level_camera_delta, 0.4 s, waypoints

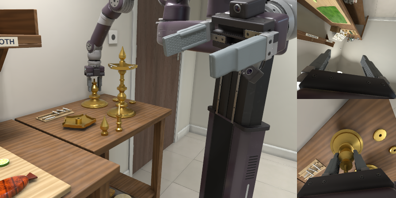R -274 315 1234, -1 100 0, 87 1 49, 43. L 59 26 318, -86 31 -41, 47 12 -88, 94. Base. Camera 403, 1 28 96, 100 -5 0

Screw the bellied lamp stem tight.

R501501500499560500497 L500500500500500500500 B500500500
